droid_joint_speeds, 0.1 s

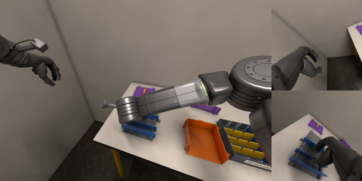R joints 115 4 -109 105 -116 86 -64, 474 49 79, 9 -2 -100, 97 -21 9, 22, tips 15 28 125, 24 65 125, 6 66 125, -10 40 66, -21 39 60. L joints 92 72 -47 110 -111 98 -137, 477 402 273, 10 2 -99, -96 -26 -10, 23, tips 15 -28 124, 24 -65 125, 6 -65 125, -10 -40 66, -22 -39 60. Torso joints 214. Base. Camera 144 13 495, 80 9 -60, 11 -99 -1

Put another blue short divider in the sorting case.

[0.00, 0.00, 0.00, 0.00, 0.00, 0.00, 0.00, 0.77, 0.000, 0.000, 0.000, 0.000, 0.000, 0.000, 0.000, 0.000, 0.000, 0.000, 0.000, 0.000, 0.000, 0.000, 0.000, 0.00, 0.00, 0.00, 0.00, 0.00, 0.00, 0.00, 0.76, 0.000, 0.000, 0.000, 0.000, 0.000, 0.000, 0.000, 0.000, 0.000, 0.000, 0.000, 0.000, 0.000, 0.000, 0.000, 0.000, 0.000, 0.000, 0.00]
